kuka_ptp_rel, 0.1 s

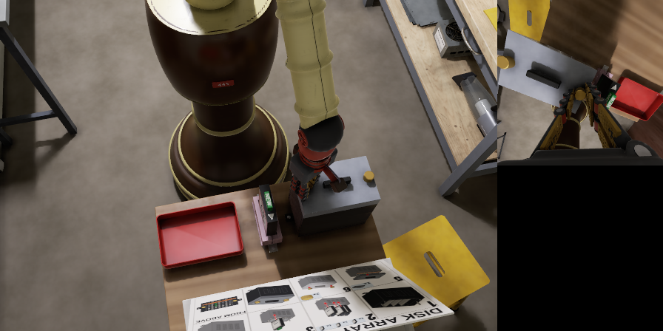R joints -17 26 31 93 -1 31 167, 567 158 218, -1 -1 -100, 50 -87 0, 24. Torso joints 364. Base. Camera 978 -26 1260, -42 5 -90, 15 99 -2

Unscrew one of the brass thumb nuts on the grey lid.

PTP_REL {A1 -0.03, A2 0.10, A3 -0.05, A4 -0.12, A5 -0.03, A6 0.25, A7 -9.20}
GRIP(15.9)
